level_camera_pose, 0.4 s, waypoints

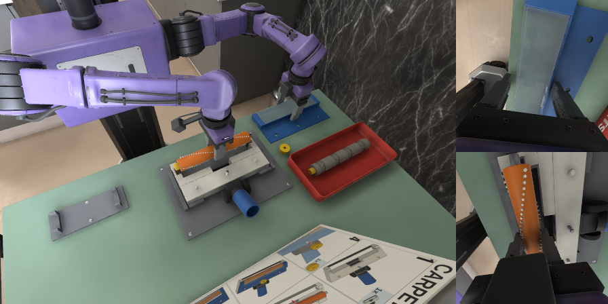R -7 537 367, 0 100 0, 49 0 -87, 34. L 234 579 577, 0 100 0, 47 0 -88, 74. Base. Camera 599, 4 83 56, 100 -5 0
R498634342500600500549500413034 L559645394500600500547500412074 B500500500

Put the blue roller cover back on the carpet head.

R498634342500600500549500413000 L558645394500600500547500412034
